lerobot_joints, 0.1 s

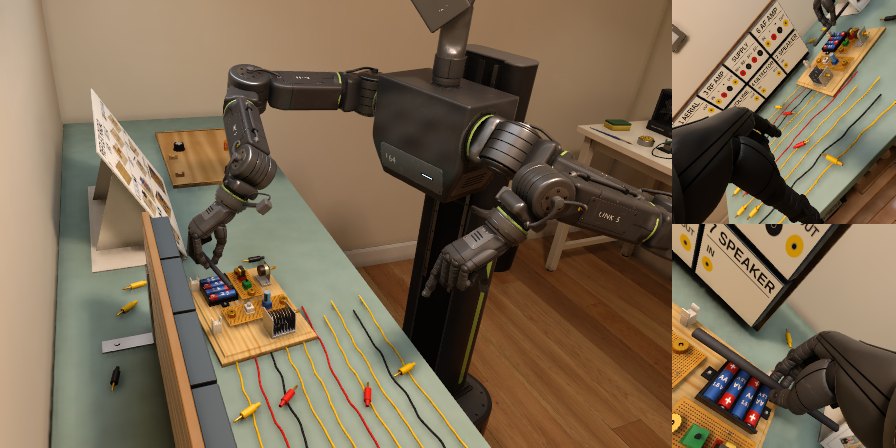R joints 95 23 -105 92 57 -71 89, 596 -53 79, -1 3 -100, 98 -18 -2, 5, tips 12 31 105, 20 48 106, 5 49 106, -8 35 47, -18 35 43. L joints 125 105 -108 130 92 -70 3, 379 362 181, 0 0 -100, -91 42 0, 60, tips 13 11 103, 13 -88 104, 5 -36 62, -9 -33 56, -18 -33 51. Torso joints 646. Base. Camera 1000 785 679, -57 -67 -48, -78 62 8
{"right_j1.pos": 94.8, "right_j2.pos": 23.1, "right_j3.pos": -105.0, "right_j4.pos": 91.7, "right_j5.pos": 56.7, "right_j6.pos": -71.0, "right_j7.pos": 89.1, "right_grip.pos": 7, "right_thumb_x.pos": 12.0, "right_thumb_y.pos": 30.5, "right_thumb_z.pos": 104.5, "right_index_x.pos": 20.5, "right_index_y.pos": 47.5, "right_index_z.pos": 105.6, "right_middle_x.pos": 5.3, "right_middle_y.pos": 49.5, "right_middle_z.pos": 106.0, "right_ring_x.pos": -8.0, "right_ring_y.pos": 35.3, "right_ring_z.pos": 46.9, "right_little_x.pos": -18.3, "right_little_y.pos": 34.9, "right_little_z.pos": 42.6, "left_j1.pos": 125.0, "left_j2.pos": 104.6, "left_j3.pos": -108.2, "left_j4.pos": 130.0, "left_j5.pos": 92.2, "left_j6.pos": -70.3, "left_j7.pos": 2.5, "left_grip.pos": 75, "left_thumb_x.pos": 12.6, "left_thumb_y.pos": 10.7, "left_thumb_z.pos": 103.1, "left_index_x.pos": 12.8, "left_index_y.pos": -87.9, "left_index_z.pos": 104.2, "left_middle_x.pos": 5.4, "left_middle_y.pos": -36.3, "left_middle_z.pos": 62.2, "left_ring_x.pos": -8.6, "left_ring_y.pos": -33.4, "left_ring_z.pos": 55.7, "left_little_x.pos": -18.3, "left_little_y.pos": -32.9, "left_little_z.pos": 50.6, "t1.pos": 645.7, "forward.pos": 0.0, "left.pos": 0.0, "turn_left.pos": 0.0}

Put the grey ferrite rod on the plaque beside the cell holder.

{"right_j1.pos": 93.4, "right_j2.pos": 9.1, "right_j3.pos": -105.4, "right_j4.pos": 73.1, "right_j5.pos": 60.5, "right_j6.pos": -67.2, "right_j7.pos": 84.8, "right_grip.pos": 0, "right_thumb_x.pos": 13.8, "right_thumb_y.pos": 42.6, "right_thumb_z.pos": 100.3, "right_index_x.pos": 18.8, "right_index_y.pos": 40.2, "right_index_z.pos": 102.8, "right_middle_x.pos": 5.2, "right_middle_y.pos": 43.3, "right_middle_z.pos": 102.8, "right_ring_x.pos": -8.6, "right_ring_y.pos": 35.8, "right_ring_z.pos": 46.9, "right_little_x.pos": -18.0, "right_little_y.pos": 35.0, "right_little_z.pos": 42.5, "left_j1.pos": 126.4, "left_j2.pos": 104.7, "left_j3.pos": -109.3, "left_j4.pos": 130.0, "left_j5.pos": 92.1, "left_j6.pos": -70.8, "left_j7.pos": 2.5, "left_grip.pos": 75, "left_thumb_x.pos": 13.2, "left_thumb_y.pos": 10.0, "left_thumb_z.pos": 103.5, "left_index_x.pos": 12.8, "left_index_y.pos": -89.2, "left_index_z.pos": 103.7, "left_middle_x.pos": 5.4, "left_middle_y.pos": -36.1, "left_middle_z.pos": 62.7, "left_ring_x.pos": -8.3, "left_ring_y.pos": -33.4, "left_ring_z.pos": 56.0, "left_little_x.pos": -18.2, "left_little_y.pos": -32.9, "left_little_z.pos": 50.5, "t1.pos": 645.4, "forward.pos": 0.0, "left.pos": 0.0, "turn_left.pos": 0.0}
